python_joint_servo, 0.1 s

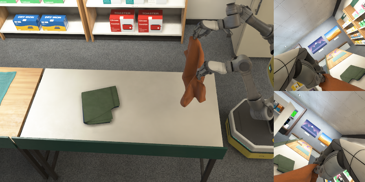R joints 123 29 -57 54 -130 80 -131, 740 75 539, 57 0 -82, 82 0 57, 0, tips 17 41 134, 27 55 136, 6 54 136, -11 51 131. L joints 88 64 -26 86 54 -82 30, 738 384 538, 57 0 -82, -82 1 -57, 0, tips 17 -41 134, 26 -55 136, 6 -54 136, -11 -52 132. Torso joints 553. Base. Camera 966 1388 1693, 7 -60 -79, -100 -7 -4
right.servo_j([2.144, 0.501, -0.993, 0.937, -2.269, 1.399, -2.288])
right.gripper.move(0.000)
right.move_thumb(0.017, 0.041, 0.134)
right.move_index(0.027, 0.055, 0.136)
right.move_middle(0.006, 0.054, 0.136)
right.move_ring(-0.011, 0.051, 0.131)
left.servo_j([1.534, 1.119, -0.453, 1.508, 0.949, -1.430, 0.525])
left.gripper.move(0.000)
left.move_thumb(0.017, -0.041, 0.134)
left.move_index(0.026, -0.055, 0.136)
left.move_middle(0.006, -0.054, 0.136)
left.move_ring(-0.011, -0.052, 0.132)
torso.move(0.553)
base.move(0.000, 0.000, 0.000)

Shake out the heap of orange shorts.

right.servo_j([2.155, 0.509, -0.992, 0.935, -2.272, 1.393, -2.293])
right.move_thumb(0.023, 0.085, 0.109)
right.move_index(0.017, 0.027, 0.121)
right.move_middle(0.005, 0.038, 0.127)
right.move_ring(-0.011, 0.051, 0.132)
left.servo_j([1.558, 1.116, -0.458, 1.492, 0.937, -1.429, 0.519])
left.move_thumb(0.024, -0.086, 0.109)
left.move_index(0.017, -0.027, 0.121)
left.move_middle(0.005, -0.038, 0.127)
